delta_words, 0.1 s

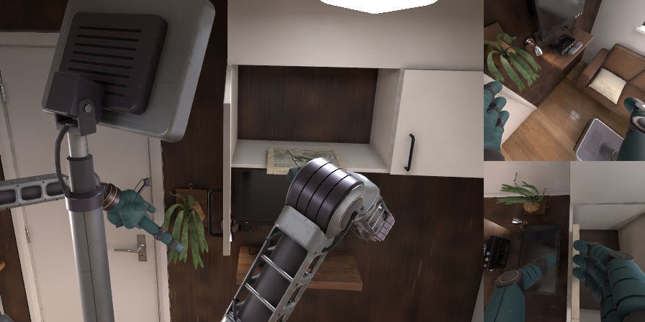R 207 572 1329, -44 9 89, -4 -100 8, 40, tips 0 -35 232, 37 33 235, 0 33 235, -37 33 234. L -265 769 1353, 60 71 37, 56 -5 -83, 202, tips 0 147 212, 37 -144 216, 0 -144 217, -37 -144 216. Camera 2128, 1 34 94, 100 -1 0

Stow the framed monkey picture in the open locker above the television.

R right 5 away 27 tipaway 0 open 1t500500500i500500500m500500500r500501501 L right 1 away 1 tipaway 0t500500500i500500500m500499500r500500501
